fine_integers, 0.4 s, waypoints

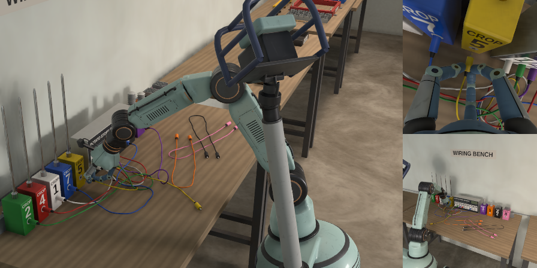R 587 146 45, 48 0 -88, -18 -98 -10, 5, tips 0 -17 145, 7 5 145, -4 5 142. Base. Camera -301 1491 1005, 32 -84 -45, -93 -37 3
58702,14582,4479,-29820,3074,-7624,513,0,-1699,14471,669,482,14490,-370,528,14173,0,0,0

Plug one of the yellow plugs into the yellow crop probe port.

59974,14547,4408,-29759,3104,-7694,1066,0,377,13309,-1799,-1177,12326,1395,-822,12615,8,-2,-1
